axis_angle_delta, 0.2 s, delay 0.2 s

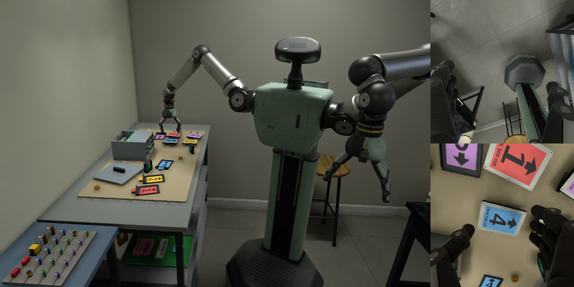R -3 -782 98, 0 0 -100, -75 66 0, 81, tips 0 -50 145, 23 48 146, 0 48 146, -23 48 147. L 495 341 330, 0 0 -100, 0 -100 0, 126, tips 0 76 145, 23 -74 147, 0 -74 147, -23 -74 147. Base. Camera 1260 381 718, -77 -50 -39, -55 83 2

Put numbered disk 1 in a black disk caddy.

right position: -6.6 -3.0 -1.3; rotation: 0.00 0.00 1.00 45.4; gripper: 8.1; thumb: 0.0 0.0 0.0; index: 0.0 0.1 0.0; ring: 0.0 0.0 0.0
left position: 0.0 0.0 0.0; rotation: 0.95 0.32 0.03 0.1
base: 0.0 0.0 0.0
